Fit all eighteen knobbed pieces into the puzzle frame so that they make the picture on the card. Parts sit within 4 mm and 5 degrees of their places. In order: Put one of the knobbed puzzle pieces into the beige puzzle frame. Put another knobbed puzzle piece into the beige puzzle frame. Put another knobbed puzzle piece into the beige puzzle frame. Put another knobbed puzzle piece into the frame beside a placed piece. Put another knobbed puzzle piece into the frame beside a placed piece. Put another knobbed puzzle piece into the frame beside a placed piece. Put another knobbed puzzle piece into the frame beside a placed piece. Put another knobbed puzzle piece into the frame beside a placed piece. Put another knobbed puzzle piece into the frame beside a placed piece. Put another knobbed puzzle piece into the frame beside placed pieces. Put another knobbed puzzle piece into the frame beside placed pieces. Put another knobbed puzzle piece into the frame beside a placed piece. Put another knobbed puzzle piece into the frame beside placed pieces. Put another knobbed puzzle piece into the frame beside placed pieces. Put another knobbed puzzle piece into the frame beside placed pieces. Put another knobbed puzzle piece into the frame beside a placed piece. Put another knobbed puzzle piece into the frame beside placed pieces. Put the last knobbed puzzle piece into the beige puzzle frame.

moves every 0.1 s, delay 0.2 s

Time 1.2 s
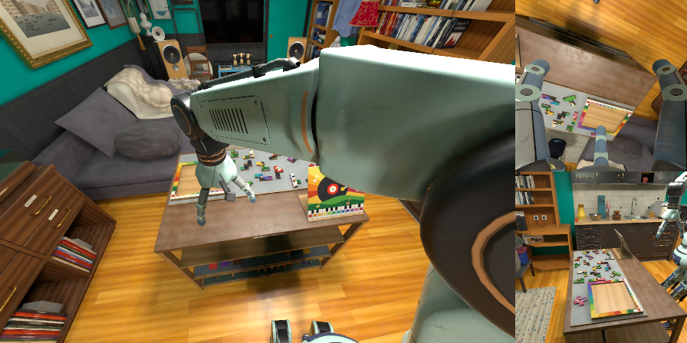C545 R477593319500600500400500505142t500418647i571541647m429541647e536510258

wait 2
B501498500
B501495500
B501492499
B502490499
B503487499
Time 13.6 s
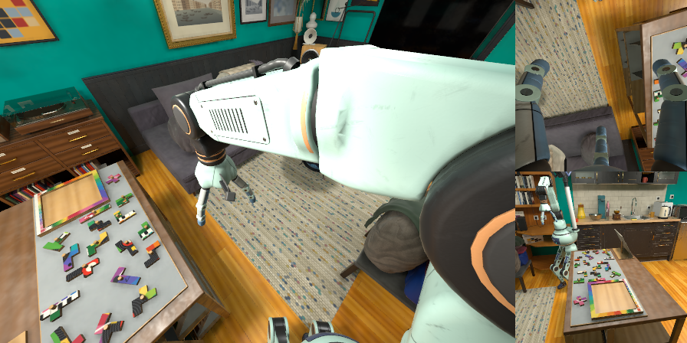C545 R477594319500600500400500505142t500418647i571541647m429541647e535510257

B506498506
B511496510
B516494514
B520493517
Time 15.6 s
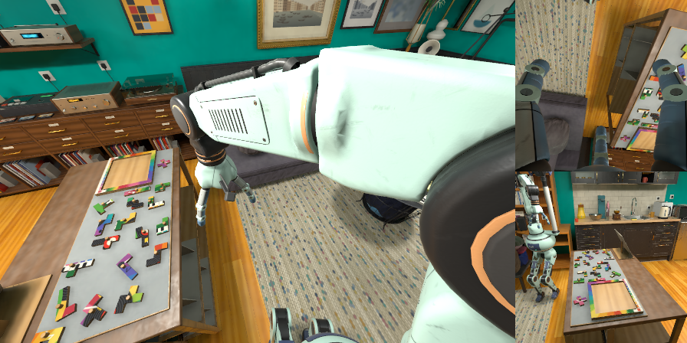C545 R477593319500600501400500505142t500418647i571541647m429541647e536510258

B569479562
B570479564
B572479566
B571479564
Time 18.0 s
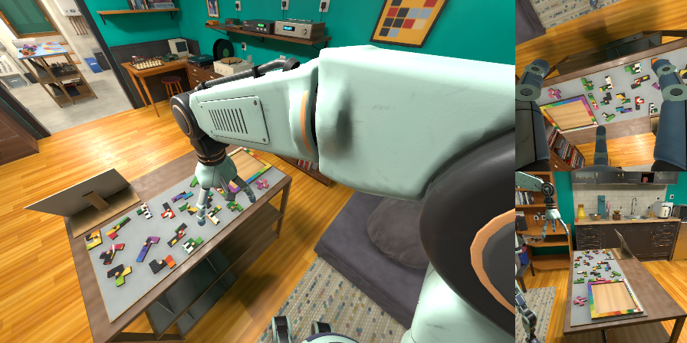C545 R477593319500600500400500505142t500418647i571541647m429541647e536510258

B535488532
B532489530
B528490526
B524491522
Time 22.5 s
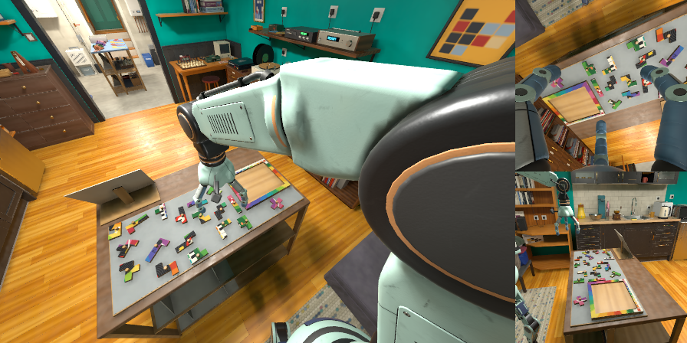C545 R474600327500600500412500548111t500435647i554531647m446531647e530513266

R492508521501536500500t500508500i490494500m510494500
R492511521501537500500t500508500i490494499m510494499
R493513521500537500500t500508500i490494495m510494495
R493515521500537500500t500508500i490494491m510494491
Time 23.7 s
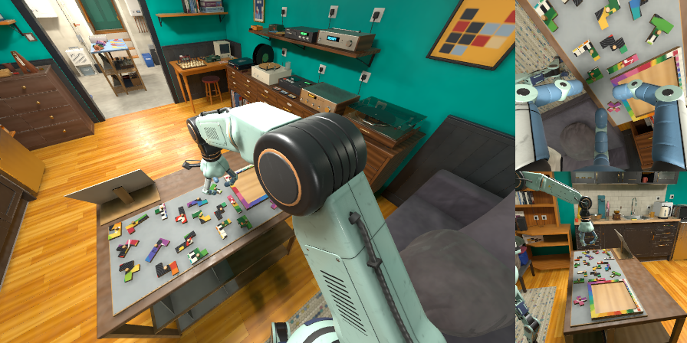C545 R465627355500600500554500584036t500469635i520512633m480512633e514536291

R499532503501506500500t500504500
R500523501t500504500
R500513500501500501500t500504499i498499499m502499499
Rt500506497i494497496m506497496
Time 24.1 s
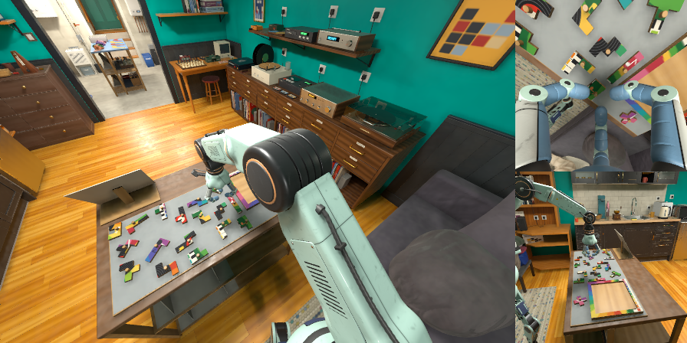C545 R464644357501600499567500574028t500476633i518510633m482510633e511543295

Rt500501499i498499499m502499499
Rt500500501i501501501m498501501
hold
B503500507
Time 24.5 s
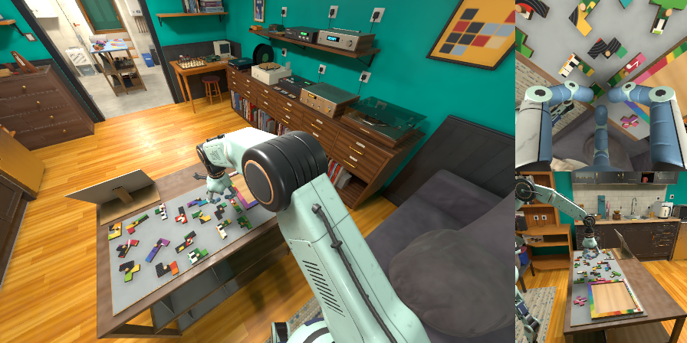C545 R464646357500600500567500574020t500480631i515508631m485508631e511543295

B508501519
Ri501500500 B515502532
B521503544
B525503555
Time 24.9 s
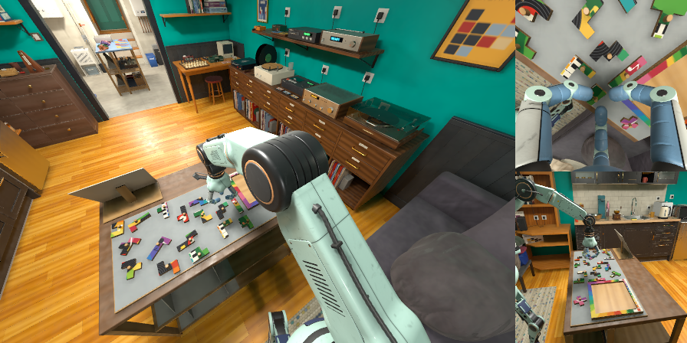C545 R464646357500600500567500574025t500479633i517510633m482510633e510543296

B528504563
B531504569
B533505573
B534505575
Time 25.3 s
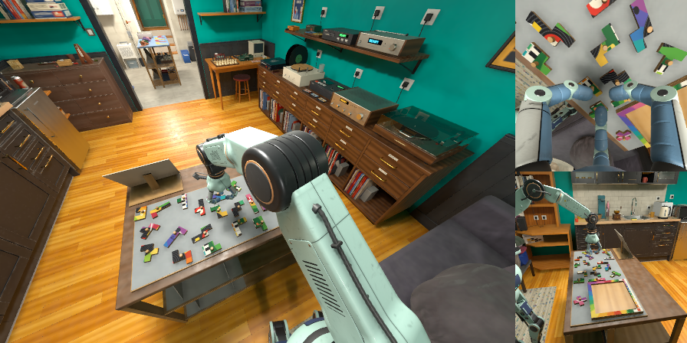C545 R464646357500600500567500574025t500479633i518510633m482510633e509543296

B533505573
B532505570
B529504565
B526504557
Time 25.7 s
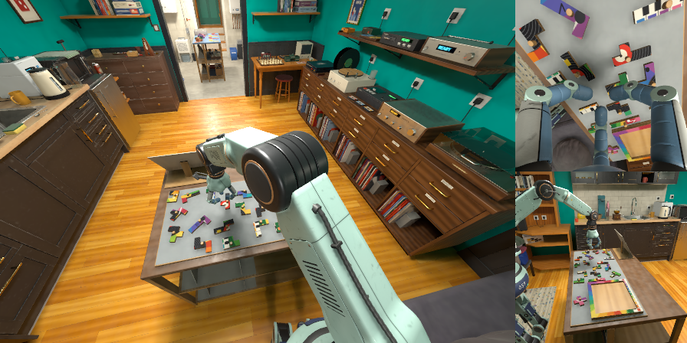C545 R464646357500600500567500574025t500479633i518510633m482510633e509543296

B521503546
B515502535
B509501522
R500499499500500500500
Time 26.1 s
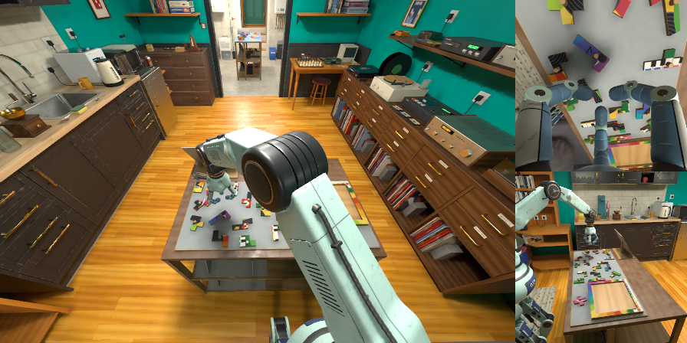C545 R464647357500600500567500574025t500479633i518510633m482510633e510543295

hold
hold
hold
hold
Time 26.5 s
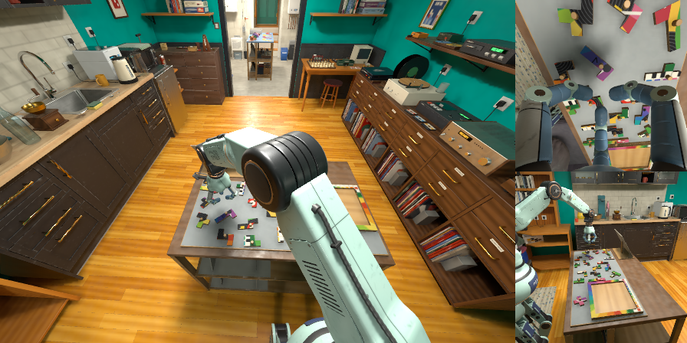C545 R464646357500600500567500574025t500479633i518510633m482510633e511543295

R500513500
R500528499
R501540498
R501543498
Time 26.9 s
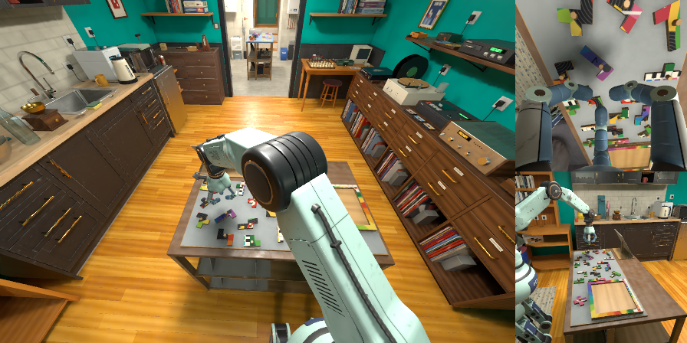C545 R464650357500600500567500574025t500479633i518510633m482510633e510546297

R501538498
R500528499
R500514500
R500504500
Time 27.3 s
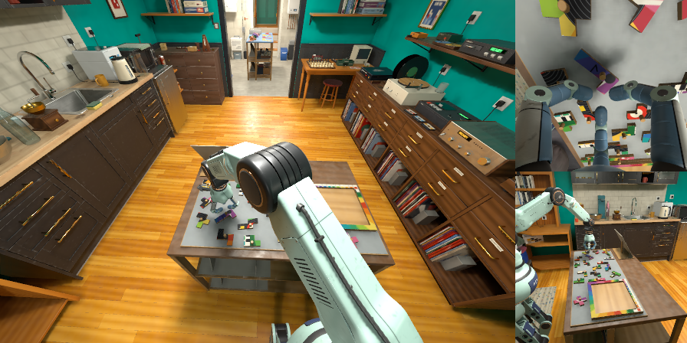C545 R464667357500600500567500574025t500479633i518510633m482510633e507554300

hold
hold
hold
R499510502
R498520504501500501500
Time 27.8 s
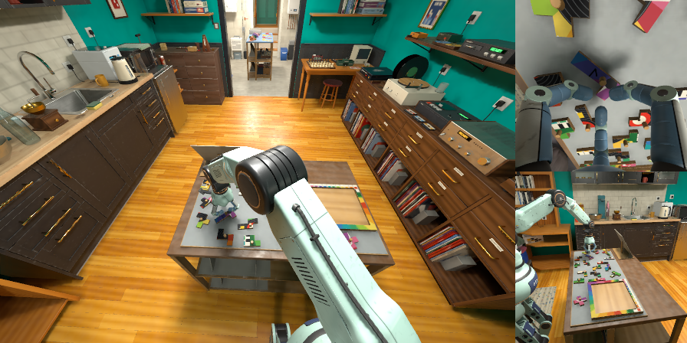C545 R464669357500600500567500574025t500479633i518510633m482510633e507554301

R498524503
R499521501
R500513500
hold
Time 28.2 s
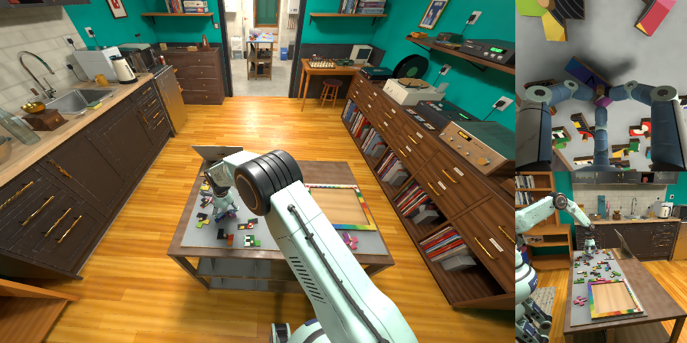C545 R464677358499600501567500574025t500479633i518510633m482510633e505560303

hold
hold
R500501500
R500504500
R500505500
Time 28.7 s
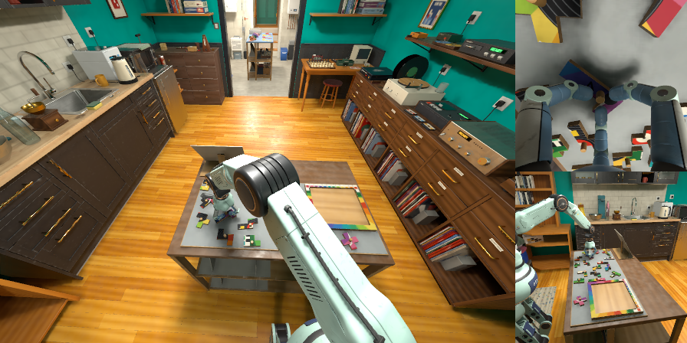C545 R464679358499600501567500574025t500479633i518510633m482510633e505561303

R500506500
R500506500
R500506500
R500500500
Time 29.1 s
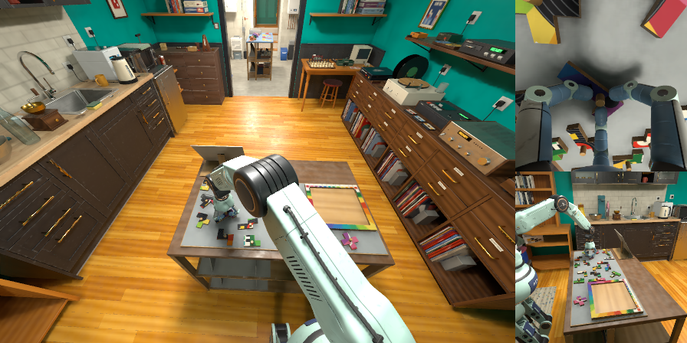C545 R464681358499600501567500574025t500479632i518510633m482510632e505562304

Rm500500501
hold
hold
hold
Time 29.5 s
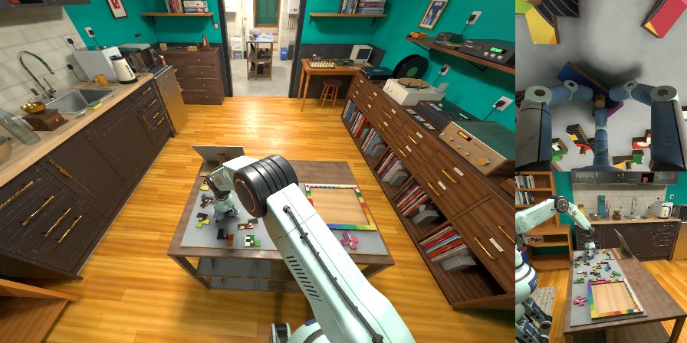C545 R464681358499600501567500574025t500479633i518510633m482510632e505562304

hold
R500499499
hold
R500499500
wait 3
Rt500505500i496498500m504497500
